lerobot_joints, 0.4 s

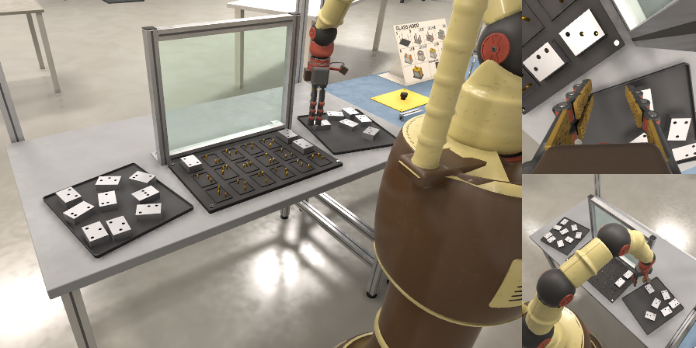R joints -9 37 30 83 1 30 -67, 627 97 82, -1 1 -100, 96 -27 -1, 52. Torso joints 358. Base. Camera -526 680 648, 80 -28 -54, -31 -95 4
{"j1.pos": -9.0, "j2.pos": 36.5, "j3.pos": 30.4, "j4.pos": 82.8, "j5.pos": 1.1, "j6.pos": 30.2, "j7.pos": -66.5, "grip.pos": 40, "t1.pos": 358.5, "forward.pos": 0.0, "left.pos": 0.0, "turn_left.pos": 0.0}

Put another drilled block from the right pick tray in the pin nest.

{"j1.pos": -3.4, "j2.pos": 42.4, "j3.pos": 28.0, "j4.pos": 76.0, "j5.pos": 0.2, "j6.pos": 33.3, "j7.pos": -83.4, "grip.pos": 40, "t1.pos": 358.5, "forward.pos": 0.2, "left.pos": 0.0, "turn_left.pos": 0.0}
